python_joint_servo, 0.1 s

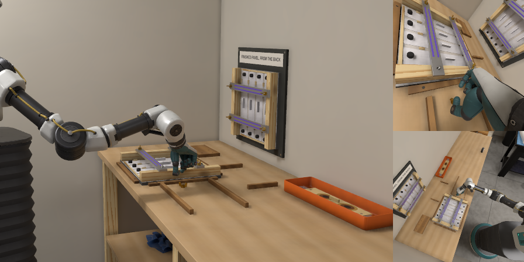R joints 30 46 74 64 -77 -40, 524 -497 39, 2 -2 -100, 87 49 1, 14, tips 17 27 106, 17 67 108, 6 43 74, -10 40 66, -21 39 59. Torso joints 356. Base. Camera -531 -1853 509, 63 76 -18, 77 -64 1
arm.servo_j([0.519, 0.796, 1.297, 1.119, -1.341, -0.706])
arm.gripper.move(0.014)
arm.move_thumb(0.017, 0.027, 0.106)
arm.move_index(0.017, 0.067, 0.108)
arm.move_middle(0.006, 0.043, 0.074)
arm.move_ring(-0.010, 0.040, 0.066)
arm.move_little(-0.021, 0.039, 0.059)
torso.move(0.356)
base.move(0.000, 0.000, 0.000)

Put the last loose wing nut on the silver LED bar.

arm.servo_j([0.552, 0.784, 1.187, 1.112, -1.314, -0.753])
arm.move_thumb(0.017, 0.026, 0.107)
arm.move_ring(-0.010, 0.040, 0.065)
arm.move_little(-0.022, 0.039, 0.059)
